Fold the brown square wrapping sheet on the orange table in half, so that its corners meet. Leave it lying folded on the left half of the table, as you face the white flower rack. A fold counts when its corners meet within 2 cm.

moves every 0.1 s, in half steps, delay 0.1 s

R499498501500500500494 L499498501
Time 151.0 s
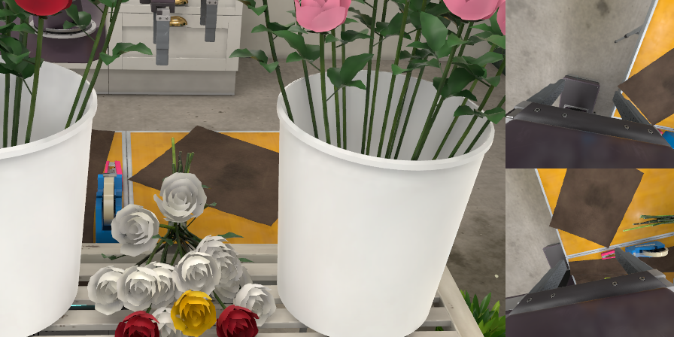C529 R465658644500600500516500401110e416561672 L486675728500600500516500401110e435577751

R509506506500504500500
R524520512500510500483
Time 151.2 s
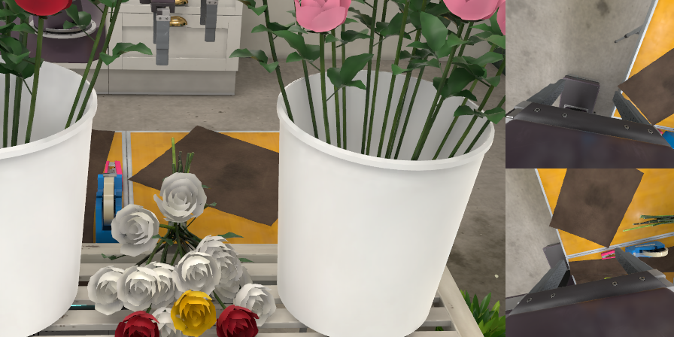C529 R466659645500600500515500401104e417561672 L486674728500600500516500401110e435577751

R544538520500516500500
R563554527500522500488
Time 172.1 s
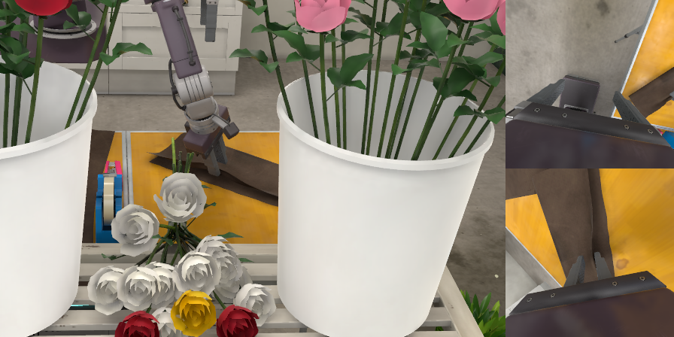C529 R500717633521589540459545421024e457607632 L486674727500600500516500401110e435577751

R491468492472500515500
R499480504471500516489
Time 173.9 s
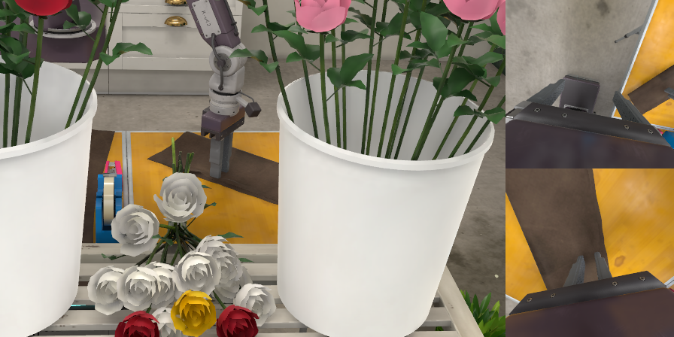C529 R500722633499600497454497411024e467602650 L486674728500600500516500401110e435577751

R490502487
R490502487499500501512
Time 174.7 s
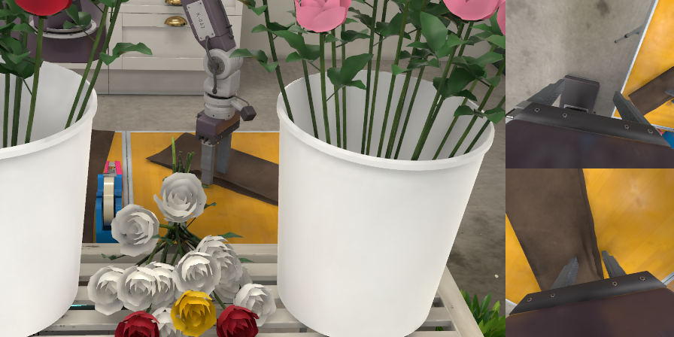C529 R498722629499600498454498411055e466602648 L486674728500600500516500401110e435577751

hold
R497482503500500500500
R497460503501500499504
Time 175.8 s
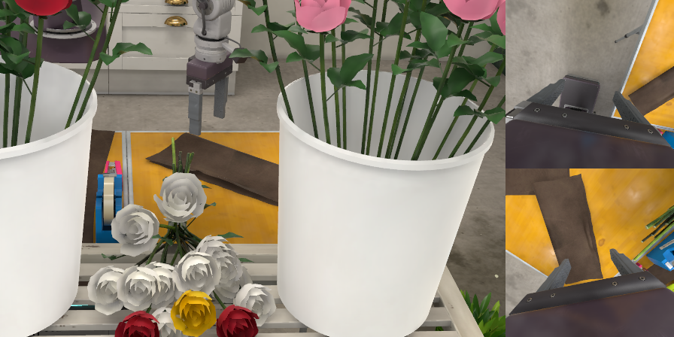C529 R491687633501600500453500412090e446575656 L486674728500600500516500401110e435577751

R471404513
R471408513501500501507
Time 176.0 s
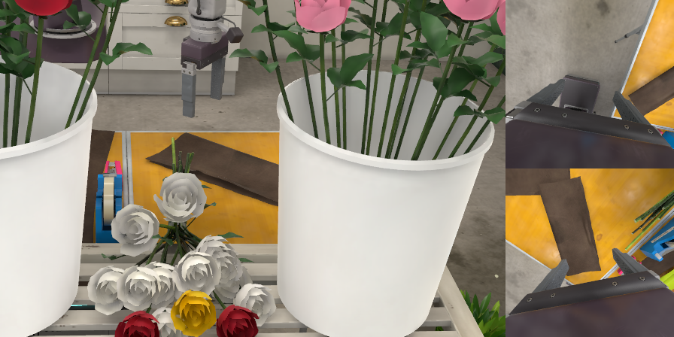C529 R488677634501600500453500412100e440571660 L486674728500600500516500401110e435577751

R472418512
R476430510501502501503
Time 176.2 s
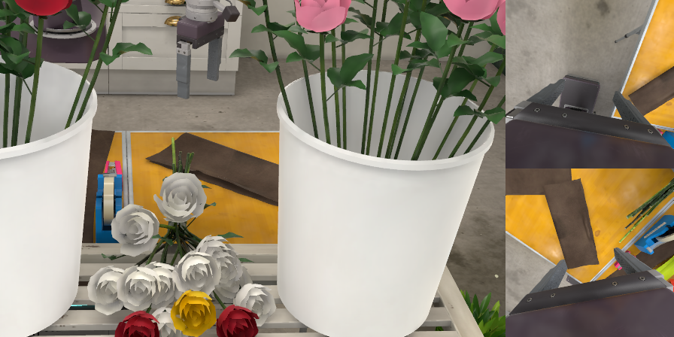C529 R485667635501600500453500412107e435567662 L486674728500600500516500401110e435577751

R483448509
R489464506
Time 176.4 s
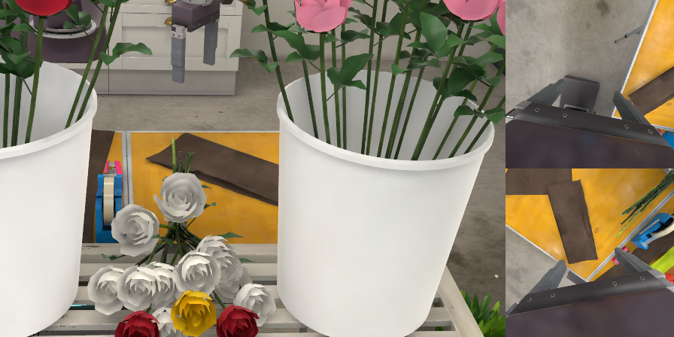C529 R483660636501600500452500412110e431566664 L486674728500600500516500401110e435577751

R494480503
hold
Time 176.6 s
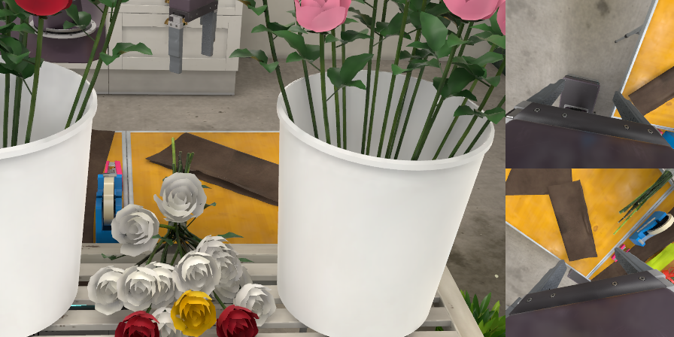C529 R482657636500600500452500412110e430565665 L486674728500600500516500401110e435577751

hold
R497500503
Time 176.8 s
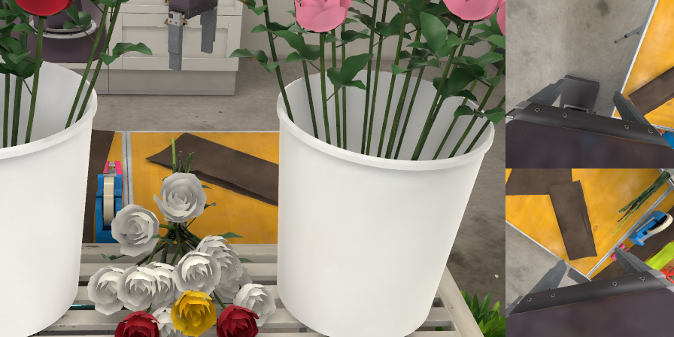C529 R482657636500600500452500412110e430565664 L486674727500600500516500401110e435577751

hold
hold
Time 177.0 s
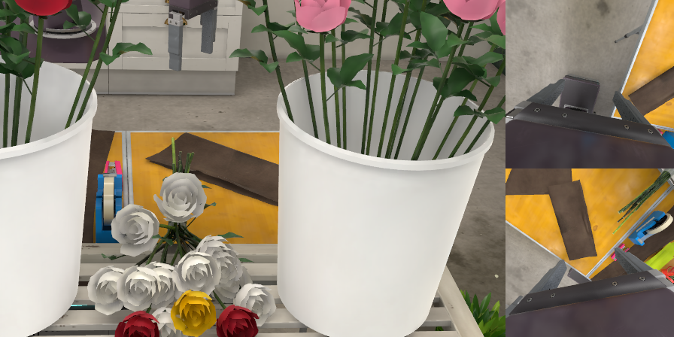C529 R482657636500600501452500412110e431565664 L486674727500600500516500401110e435577751

hold
hold
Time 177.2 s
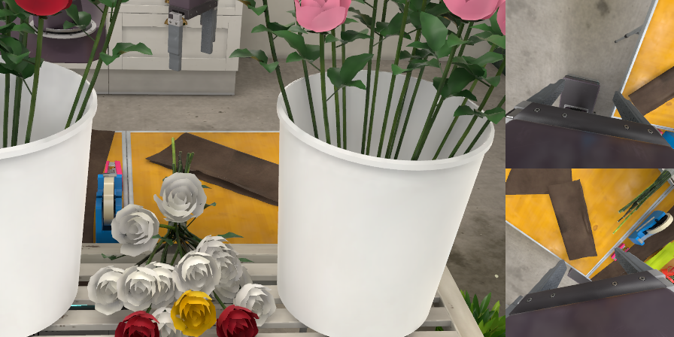C529 R482657636500600501452500412110e431565664 L486674728500600500516500401110e435577751

hold
hold
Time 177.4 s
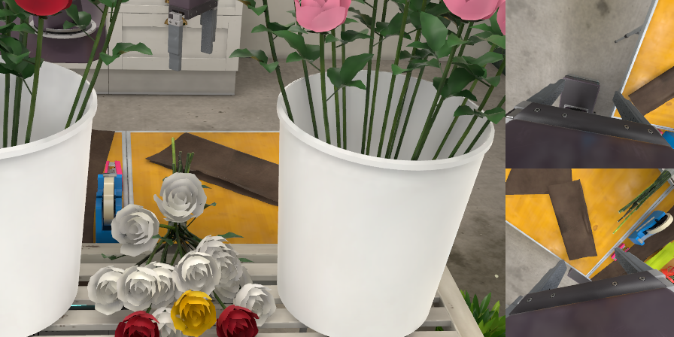C529 R482657636500600501452500412110e431565664 L486674728500600500516500401110e435577751

hold
hold
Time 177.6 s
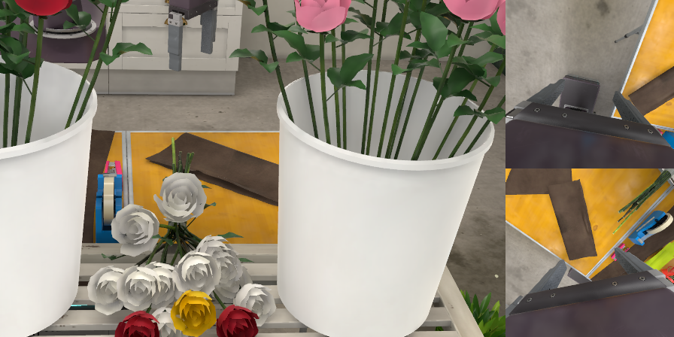C529 R482657636500600501452500412110e431565664 L486674728500600500516500401110e435577751

done
